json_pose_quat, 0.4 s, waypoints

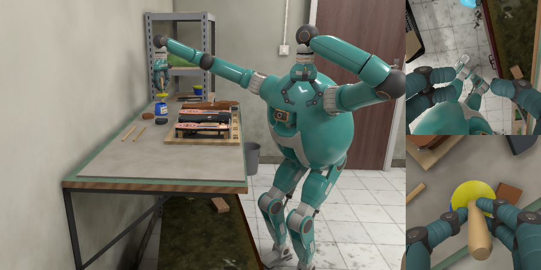R 525 -500 163, 2 3 -100, 96 28 3, 6, tips 0 -12 144, 12 11 146, -12 10 145. L 367 273 199, 0 0 -100, 65 -76 0, 35, tips 0 27 130, 12 -26 131, -12 -26 131. Base. Camera 1247 993 466, -52 -79 -33, -84 55 -1
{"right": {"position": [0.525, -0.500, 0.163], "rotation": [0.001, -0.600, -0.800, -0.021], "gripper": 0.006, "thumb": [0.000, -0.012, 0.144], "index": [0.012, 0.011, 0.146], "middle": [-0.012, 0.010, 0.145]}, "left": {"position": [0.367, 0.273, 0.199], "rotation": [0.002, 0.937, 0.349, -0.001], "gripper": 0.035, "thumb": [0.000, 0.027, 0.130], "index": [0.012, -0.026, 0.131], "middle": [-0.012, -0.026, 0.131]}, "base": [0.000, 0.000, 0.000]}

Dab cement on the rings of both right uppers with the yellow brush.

{"right": {"position": [0.514, -0.543, 0.116], "rotation": [-0.001, -0.600, -0.800, -0.019], "gripper": 0.000, "thumb": [0.000, -0.001, 0.140], "index": [0.012, 0.000, 0.142], "middle": [-0.012, 0.002, 0.142]}, "left": {"thumb": [0.000, 0.026, 0.130], "index": [0.012, -0.025, 0.131], "middle": [-0.012, -0.025, 0.131]}}
